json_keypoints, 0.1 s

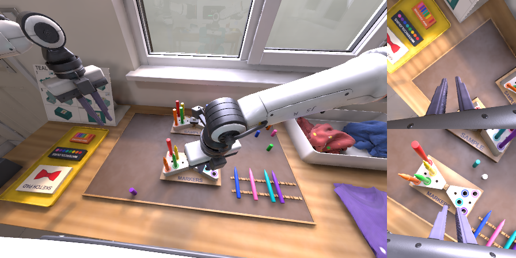R 354 -10 120, 15 8 -99, 41 -91 -1, 20. L 460 361 210, 0 0 -100, 87 -50 1, 21. Base. Camera 149 8 527, 68 6 -73, 10 -100 0
{"right": {"points": [336.1, -18.8, 238.0, 345.8, 8.7, 119.8, 362.4, -28.3, 119.5]}, "left": {"points": [459.2, 361.4, 329.8, 477.3, 350.6, 209.9, 442.0, 371.0, 209.6]}, "base": [0.0, 0.0, 0.000]}

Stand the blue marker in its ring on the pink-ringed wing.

{"right": {"points": [350.9, -30.1, 239.6, 346.1, -9.8, 119.7, 360.3, -47.7, 119.5]}, "left": {"points": [459.3, 361.2, 329.7, 477.3, 350.5, 209.8, 442.0, 370.9, 209.6]}, "base": [-0.1, 0.0, 0.000]}
